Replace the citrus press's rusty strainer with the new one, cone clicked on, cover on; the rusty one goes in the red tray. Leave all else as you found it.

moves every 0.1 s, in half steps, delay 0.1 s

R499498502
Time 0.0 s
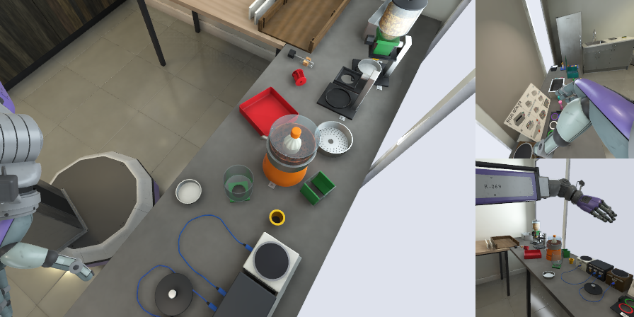C564 R433602244555565447431499427093t515490622i521603619m504605623r487605619l472601598e402576306

hold
Ri501500500r500493502l500498501
Ri502500500m501500500r500464501l501481507
Rm502500500r501442485l504457503
Rm502500500r503438464l509439482
Ri501500500r504460461l509451468
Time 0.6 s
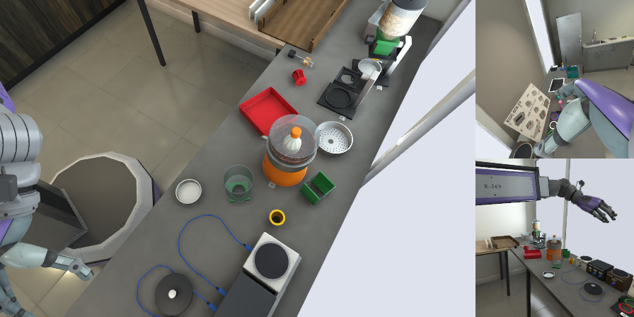C564 R433602244555565447431499427093t515490622i523603619m505605623r487572621l473583605e402576306

Rr503483471
Rr501497489l503492483
Rr500499495l502498494
B503500501
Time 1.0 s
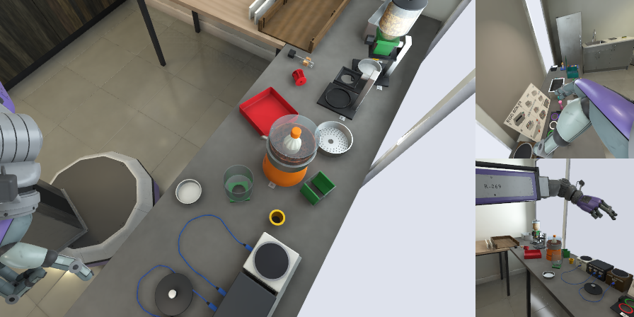C564 R433602244555565447431499427093t515490622i524603619m506605623r491532581l481533574e402576306

Rr500499497l501500498 B510502504
B520504507
B530505511
B539506515
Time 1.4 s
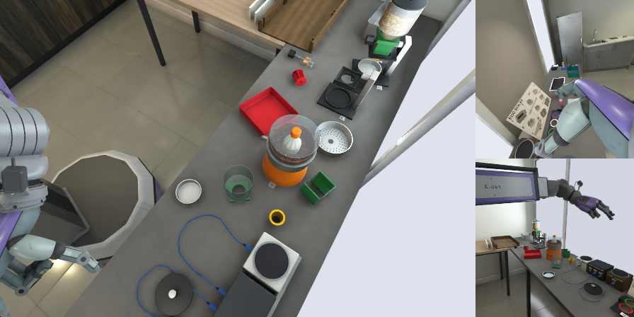C564 R436602248555565448432499427093t515490622i524603619m506605623r491532579l482533571e405576310

R503500502 B547508518
B554510520
B559511522
B564512524
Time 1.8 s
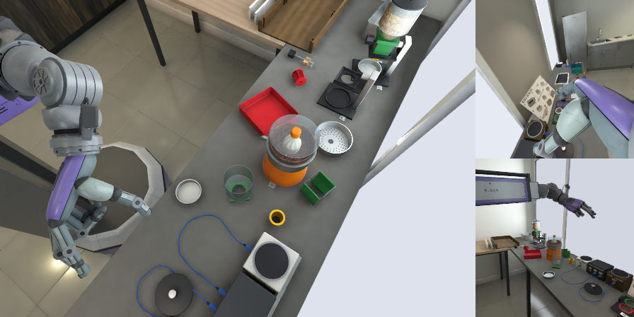C564 R454602270558565451436499423093t515490622i524603619m506605623r491532578l482533570e419576330

B568513526
B568513526
B569513527
B569513526
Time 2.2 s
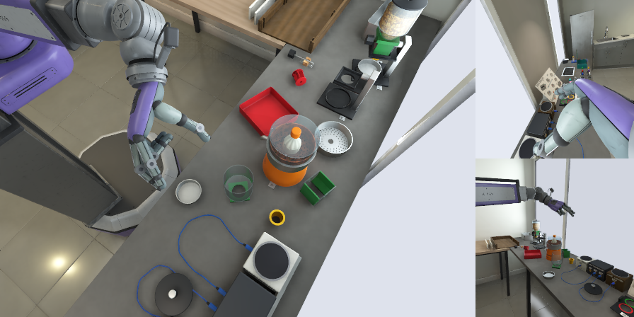C564 R477602304561565455442499419093t515490622i524603619m506605623r491532578l482533570e437576360

B564512524
B561511523
B554510521
B547509518
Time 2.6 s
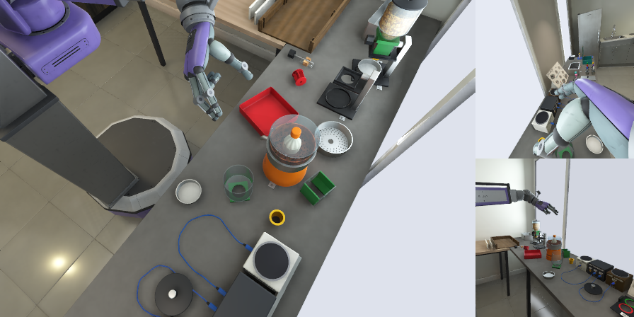C564 R497602339564565460448499415093t515490622i524603619m506605623r491532578l482533570e454576392

B539507515
B530505512
B521504508
B511502504
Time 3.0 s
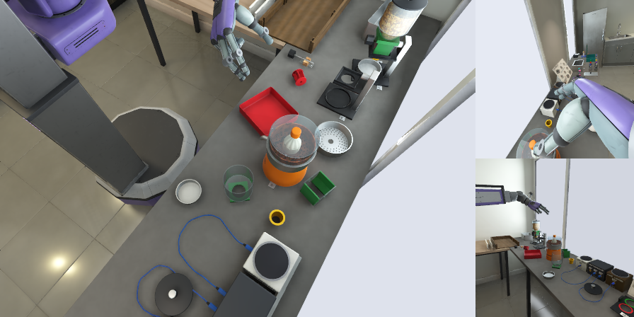C564 R508602362566565462452499413093t515490622i524603619m506605623r491532578l482533570e462576413

hold
hold
hold
hold
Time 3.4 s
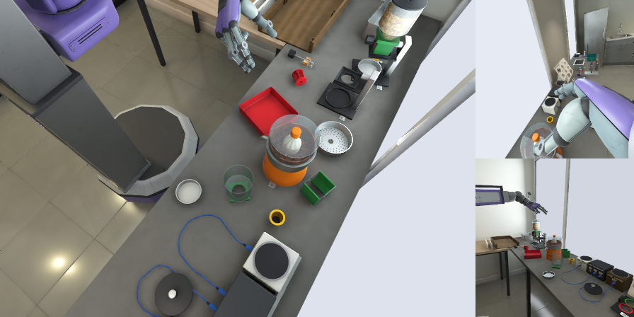C564 R510602365566565463452499412093t515490622i524603619m506605623r491532578l482533570e464576416

R502504501
R512526497502496507500t500504500i500497501m500496500
R525552491506494512500t500507500i500494502m500493500
R536576487510490520500t500510500i500491503m500490500
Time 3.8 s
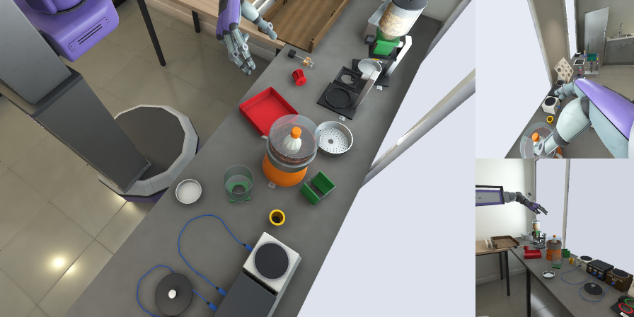C564 R510604365566566464453499412093t515491622i524603619m506604623r491532578l482533570e464577416

R542590485513486526500t500511500i500492502m500489500
R545594485515484530500t500511500i500491502m500489500
R545592485515484530500t500512500i500491501m500489500
R540582488513488526500t500510500i500490501m500489500
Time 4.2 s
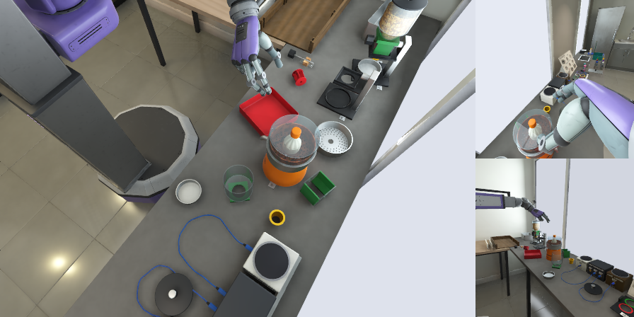C564 R518622362556579475461499408074t515503622i524593622m506592623r491532578l482533570e475586409

R531568489508490519500t500507500i500489500m500488500
R518540494504494511500t500506500i500489500m500495500
Rt500505500i500496500m500495500
Rt500505500i500496500m500497500
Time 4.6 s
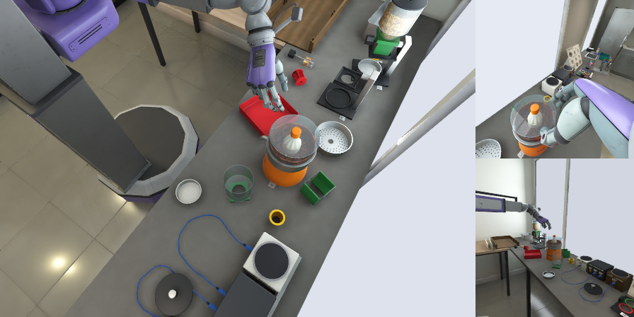C564 R525636360546587484468500405050t515514622i524579623m506579623r491532578l482533570e484594403

Rt500499500i500497500m500496500
Rt501511498i499490499m500490498r500499496l501499498
Rt500498500i500499500m500499500r500500499l500500501
Rt500501500
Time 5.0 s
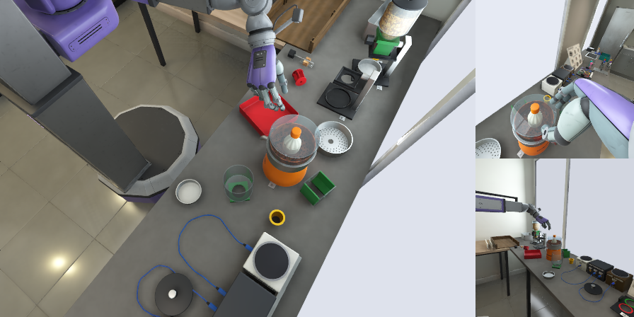C564 R525637360546588485468500405041t515518622i524574623m506574623r491531578l482532570e484594403

R498496503t499498501r500500501
Rl501500501
Rt500501500
hold
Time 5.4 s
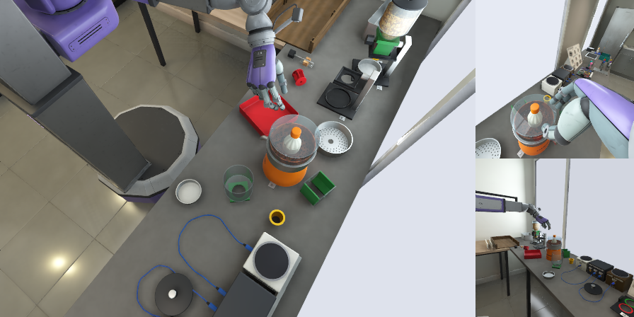C564 R525636360546588485468500405040t515520622i524575623m506575623r491531578l482532571e484593404

hold
R514508483t500501500i500499500m500499500
R527518465
R540530450
R541536448
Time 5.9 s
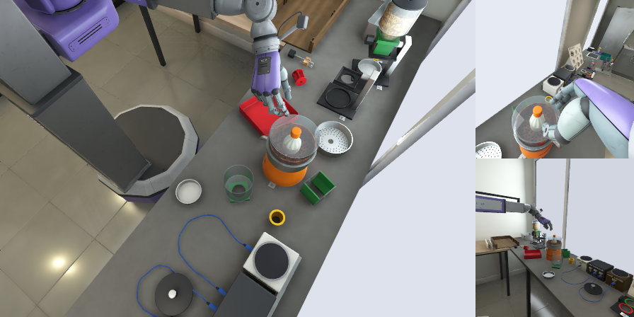C564 R528639355546588485468500405038t515521622i524574623m506574623r491531578l482532571e487595400

R537540453
R528540464
R516538480
R505536491
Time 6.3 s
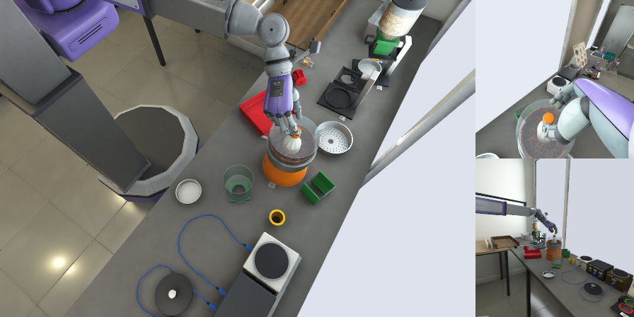C564 R536647346546588485468500405038t515521622i524574623m506574623r491531578l482532571e495602392

R498530499
R499522502
hold
R499504502
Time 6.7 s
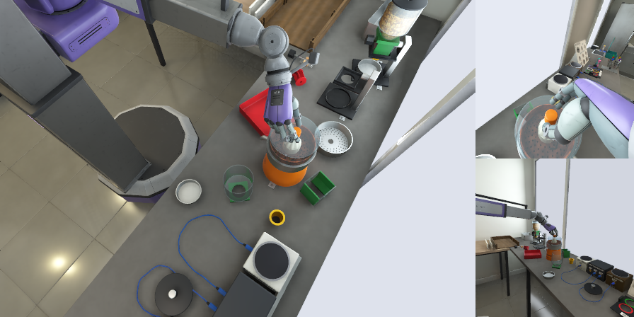C564 R536654346546588485468500405038t515521622i524574623m506574623r491531578l482532571e496608390

hold
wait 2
Rt500504500i500497500m500496500
R499500502t500505500i500495500m500495500
Rt500505500i500495500m500495500
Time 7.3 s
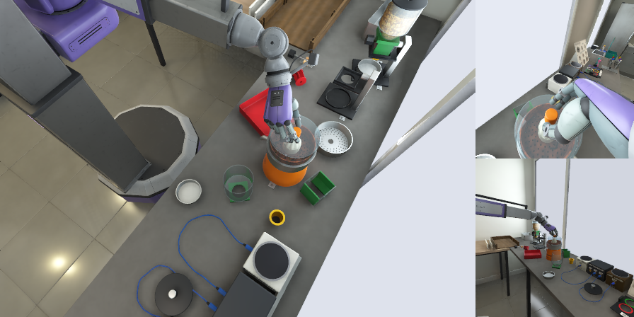C564 R536654346546588485468500405035t515523622i524573623m506572623r491531578l482532571e496608390

Rt500505500i500495500m500495500
Rt500505500i500495500m500495500
Rt500500499i500495500m500495500
R499498502i500495500m500495500
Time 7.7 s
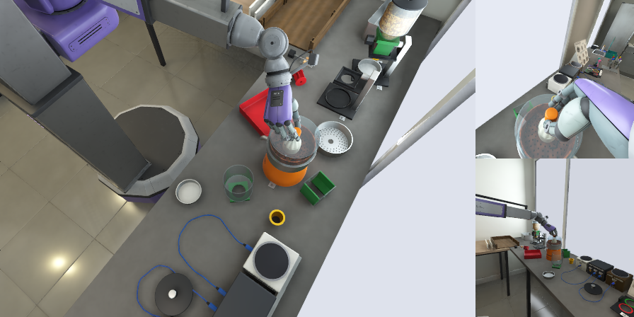C564 R536654346546588485468500405024t515527622i524566623m506566623r491531578l482532571e496609390

Rt500498500i500495500m500499500
Ri500495499
Ri500499500m500499499
Rt500509498i499496499m500494498r500500498l501500499
R499496502t501515495i499494498m500492497r500499496l502499496
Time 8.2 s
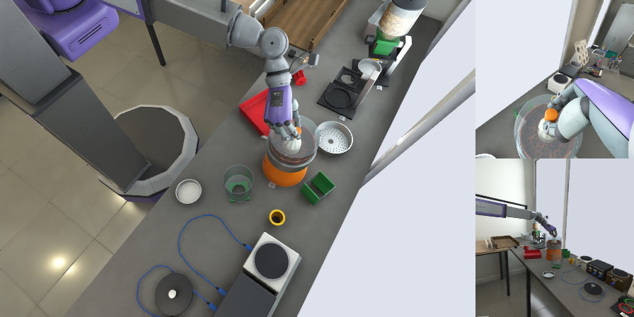C564 R536654346546588485468500405023t515525622i524562623m506564623r491531578l482532571e496608390

R499484502t501512497i499495499m500494498
R499468502t501513496i499494499m500494498r500499496l502499496
R499460502t502515495i499493498m500492497r500499496l502499496
R498456503t502516495i499492498m500491497r500499496l501499496
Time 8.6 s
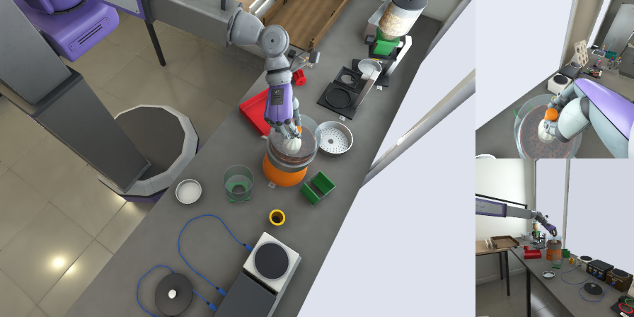C564 R536652346546588485468500405020t515527622i524561623m506562623r492530575l483531566e496606390

R495448503t502518494i499492498m499489496r500499496l501499496
R486440504500502500500t502520493i498491498m499488495r500499496l501500497
R454440510500506500500t503522492i498489497m499487494r500499496l501500497
R420450518500510500500m500488494r500499496
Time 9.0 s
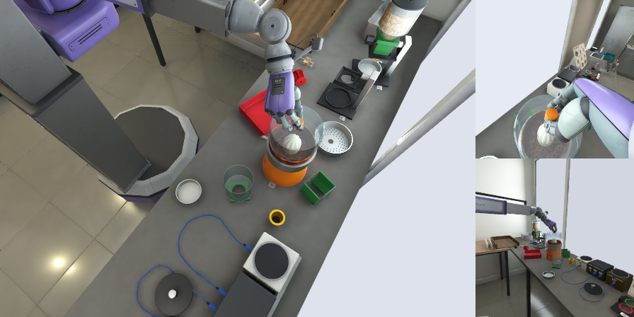C564 R535642346546588485468500405018t515528622i524560622m506562623r492529571l484530561e495598391

R397460524498514499500r500499496l500501498
R391470526498516499500r500500496
R388478526500518500500
R389488527500520500500r500500497l500501499
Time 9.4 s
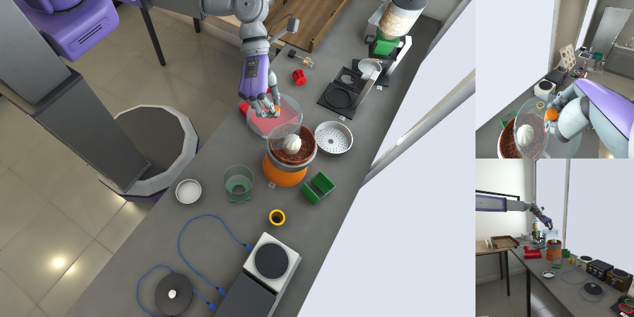C564 R516633350545587480460500409018t515527622i524560622m506561622r492528567l483530558e479591396

R391510526502520501500
R396534525502520501500
R418566520499520502500r500501497
R444590517499522502500
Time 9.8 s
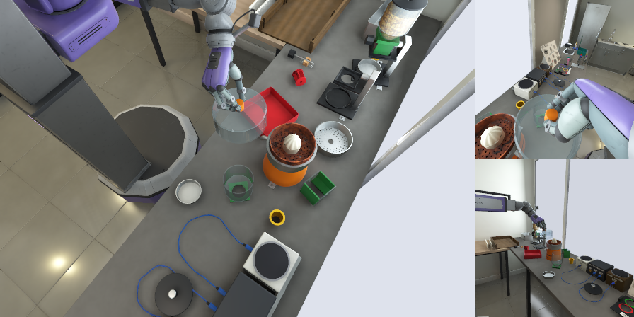C564 R494635354542587475448501415018t515527622i524560622m506561622r492528565l483531557e462592403

R471606511502522501500
R488610506502520501500
R498614503502518501500
R499612504500518500500
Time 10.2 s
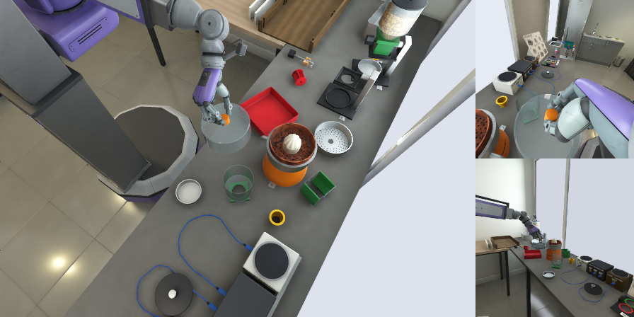C564 R487656356537587469436500423018t515527622i524560622m506561622r492529564l483531556e460609405

R500608503500516500500
R499604502502514501500
R499588502502510501500
R499570502500508500500
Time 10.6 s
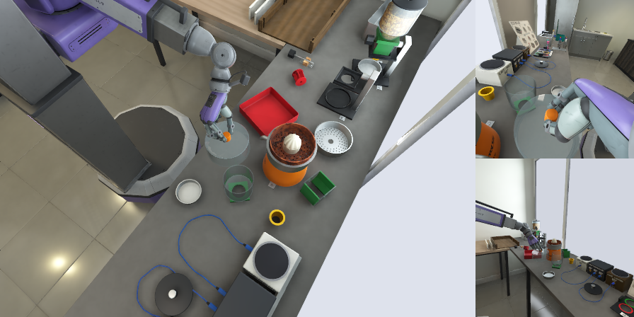C564 R486679356534587465427500431018t515527622i524560622m506561622r492529564l483531556e466629404

R500548503500504500500
R500534503
R498518503
hold
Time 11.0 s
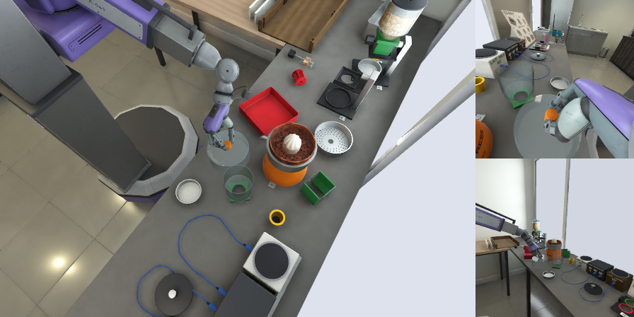C564 R487691356532587463425500434018t515527622i524560622m506561622r492529564l483531556e468639404

hold
hold
hold
R500500500
R500504500
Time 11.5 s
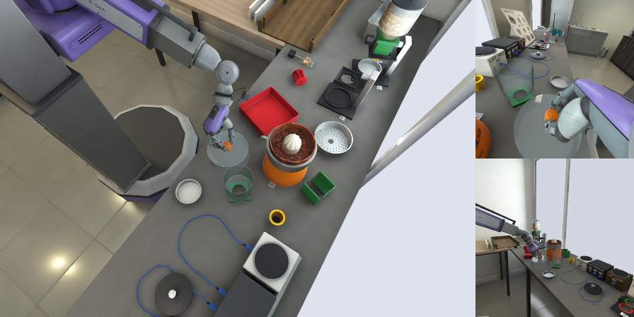C564 R486692357532587464425500434018t515527622i524560622m506561622r492529564l483531556e468640404

R500508500
R499508502
R499510502
R499496502
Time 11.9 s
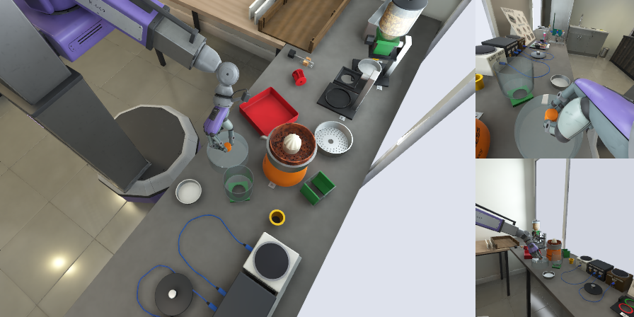C564 R486694356532587464425500434018t516527622i524560622m506561622r492529564l483531556e468641404

hold
R502498501
hold
hold
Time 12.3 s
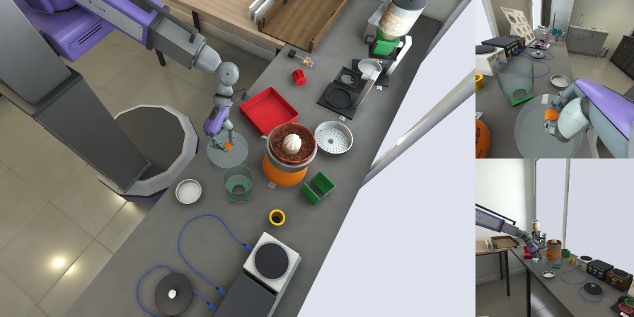C564 R486693356532588464425500434018t516527622i524560622m506561622r492529564l483531556e468641404

hold
R499500502t501513496i499494499m500494498r500500499
Rt500501500i500499500m500499500r500500499l501500500
Rt500499500i500501500m500501500r499500500l499500500
Rr499500500l499500500
Rt500500499i500501500m500501499r500500499l500500501
Ri500501500m500501500r501500500l501500500
R500500500t500496500i500505501m500505500
R500496500t500493500i499512500m500511501r500499505l501500505
R500474500t499491500i499512500m500513501r499501510l500500509
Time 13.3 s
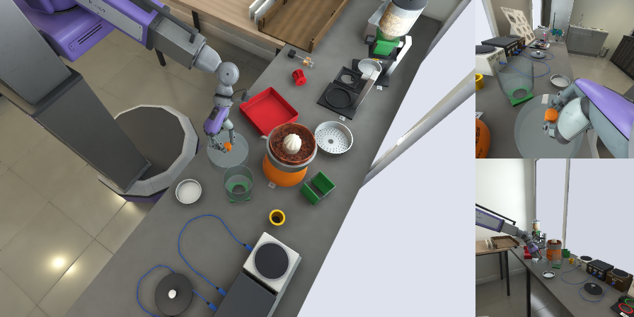C564 R486694356532587464425500434026t516523622i525564623m506565622r493529564l483531556e468641404

R502448501500498500500t499491500i499512499m500513500l500501510
R514426498500494500500t499490500i500512499m500511500l500500504
R528418494500488500500t500490500i500513499m500511500r499501503l500500502
R546414490502482501500m500508500r500501503l500501502
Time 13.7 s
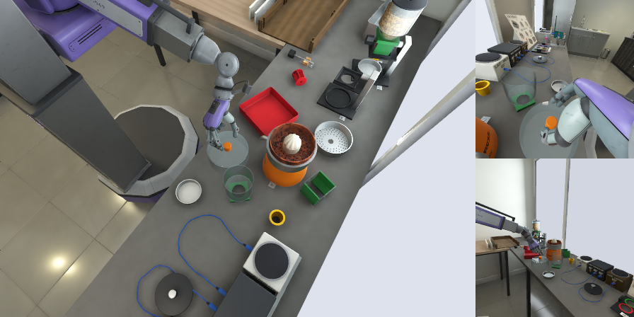C564 R488683356533588465427500432054t515512622i524580623m506581623r492530574l482531565e468633404

R558412487502480501500t500497500r500501503l500501502
R568414485499478502500r500501503l500501502
R574420484499476502500t500501500l500501504
R576424484500474500500
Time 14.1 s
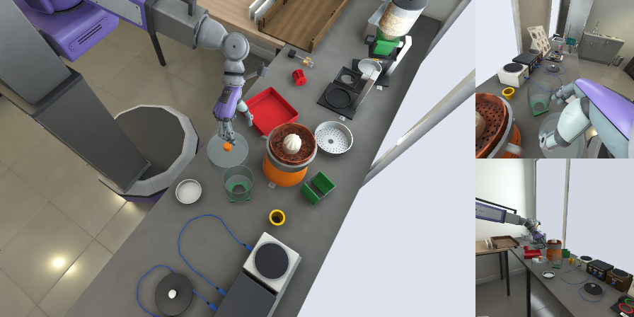C564 R501665353536588471438500422065t515507622i524587623m506587623r492531577l482532567e473619402

R578428482500474500500l500500503
R583432482500474500500
R589446481500474500500
R592478481500476500500
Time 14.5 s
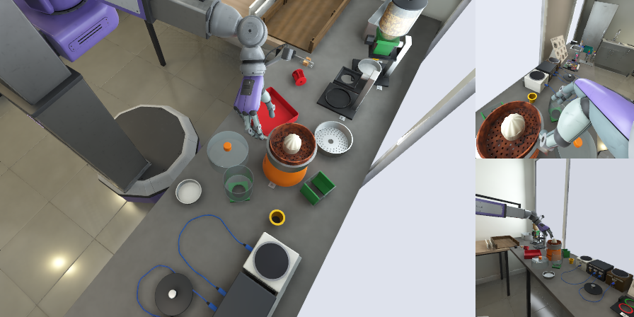C564 R518651350540589478453500412064t515508622i524587623m506587623r491531579l482532570e483606397

R589512481500478500500
R574546484501482498500
R550566488500486497500
R524566496
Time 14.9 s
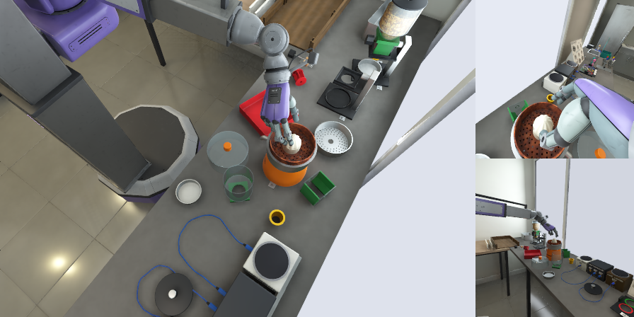C564 R535655346542589485466500406064t515508622i524587623m506587623r491531579l482532570e496607391

R504556501
R498542503500500500500
R496532502
R499526502
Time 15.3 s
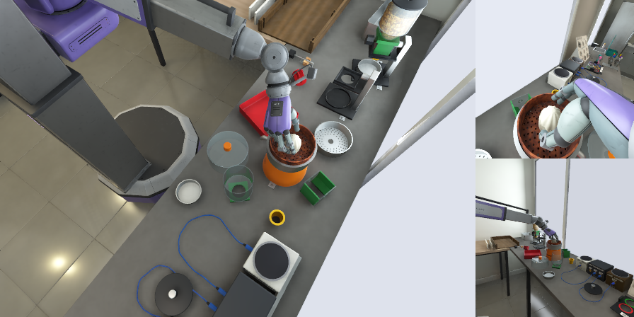C564 R536666346543589485468500405064t515508622i524587623m506587623r491531579l482532570e498617390

R499524502
R499514502
hold
hold
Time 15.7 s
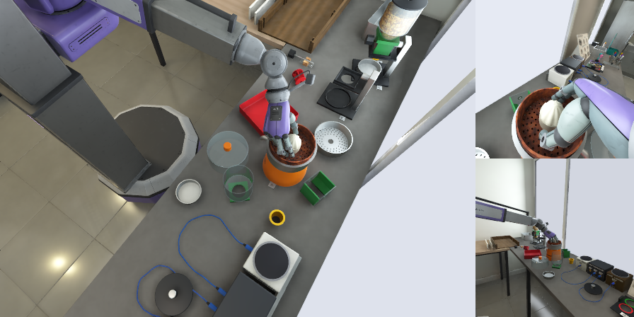C564 R536670346543589485468500405064t515508622i524587623m506587623r491531579l482532570e498622390

hold
R499500502t500502500i500496500m500496500
Rt500504500i500494500m500495500
Rm500495500
Rt500503500i500495500m500495500
Rt500503500i500495500m500495500
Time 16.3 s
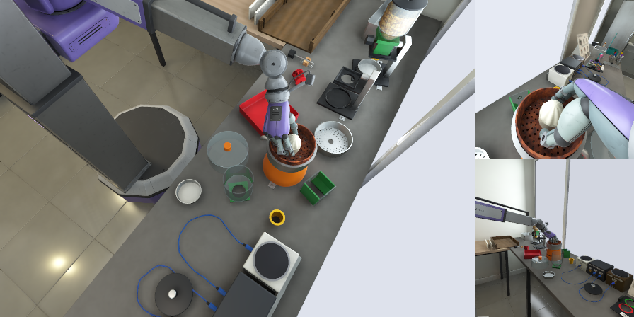C564 R536670346543589485468500405056t515511622i524582623m506583623r491531579l482532570e498622390

Ri500495500m500495500
Rt500503500i500495500m500495500
Rt500503500i501500500m500499500
Rt500501500i500501500m500501500
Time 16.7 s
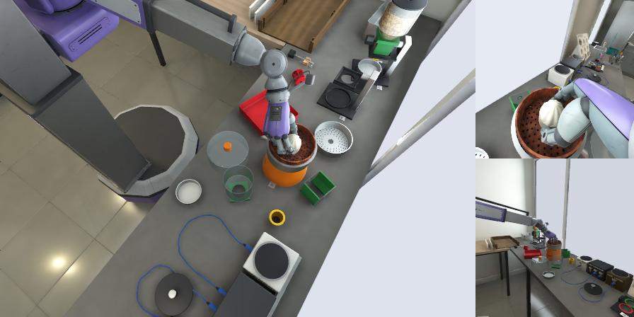C564 R536670346543589485468500405049t515514622i524577623m506578623r491531579l482532570e498622390

Rt501513498i499493499m500493498r500499497l500500499
Rt502526493i498485498m499485496r500499496l501499497
Rt503536488i498479497m499479494l502499496
Rr500499496l502499496
Rt503536487i498480496m500479493r500499496l502499496
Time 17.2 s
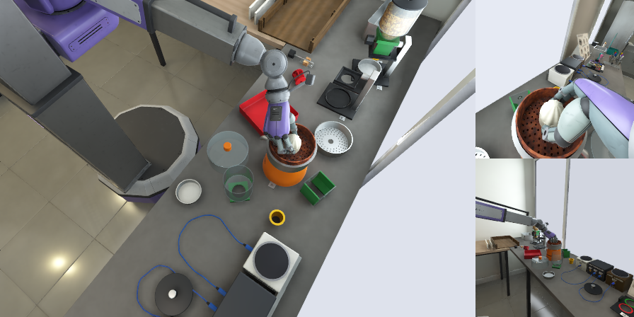C564 R536670346543589486468500405044t515517621i524575623m506577622r492531576l483531567e498622390

R499494502r500499496l501499496
R499490502m499480494r500499496l501499496
R499486502r500499496l501500496
R498486503t504537487m499480494r500499496
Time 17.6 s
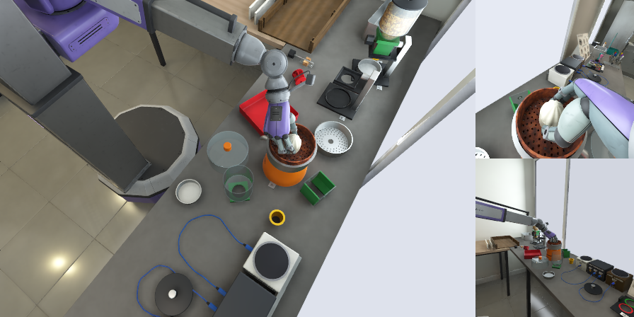C564 R536670346543589486468500405044t515517622i524575623m506576622r492529572l484530562e498621390

R499484502r500499496l500500498
R499482502r500499496l500500498
R499478502
R499476502i498482497r500500496l500501499
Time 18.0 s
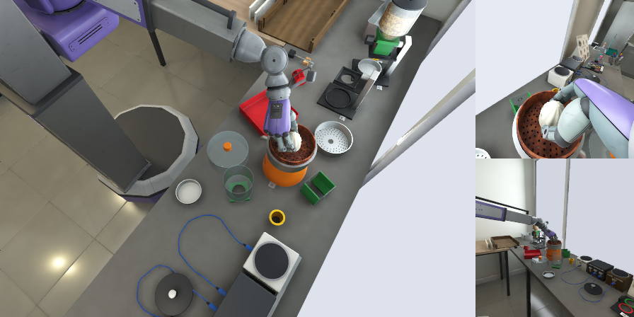C564 R536667346543589485468500405043t515517622i524574623m505576623r492528568l484530559e498619390

R499470502
R499470502
R499478502
hold
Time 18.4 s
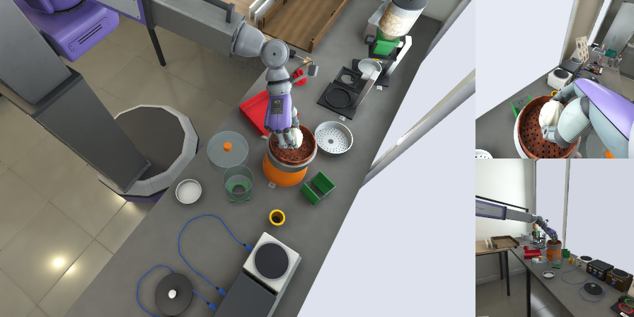C564 R536662346543589486468500405043t515517622i525574623m505576623r492528565l483531557e498614390

hold
Ri497482496r500501498
hold
R491486493
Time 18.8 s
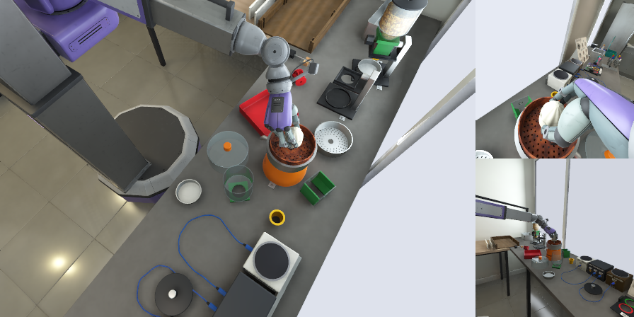C564 R536661346543589485468500405043t515517622i524574623m505576623r492529565l483531557e498614390

R477466477
R461448459
R452438447500502500500
R444440435
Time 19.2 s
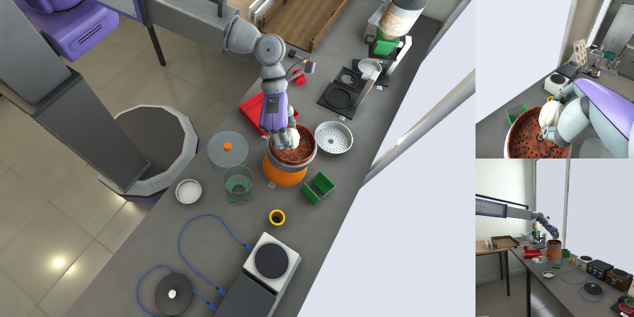C564 R531654340543589486468500405043t515517622i524574623m505576623r492529565l483531557e494609387

R436450429500504500500
R431466423
R429484422498504499500
R429502419498504499500
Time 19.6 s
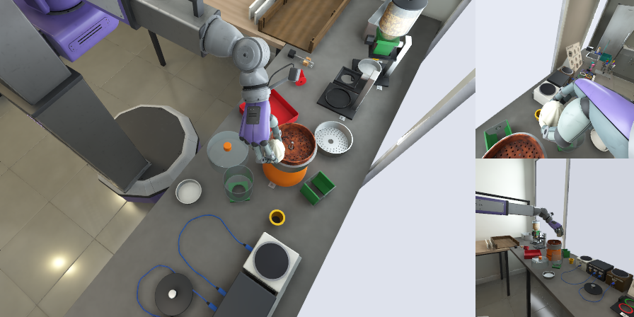C564 R518645325543589485466501406043t515517622i524574623m505576623r492529565l483531557e483600375

R429518422499504502500
R431532423499504502500
R434542425498506499500
R438552431t502537486m501481494r499500498
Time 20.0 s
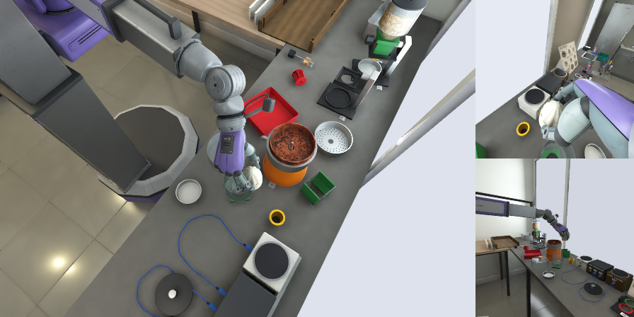C564 R504650308542589484463500407043t515517622i524574623m505576623r492529565l483531557e472603361

R441558433500504500500
R443564437499504502500
R446570440499504502500
R450578448499504502500
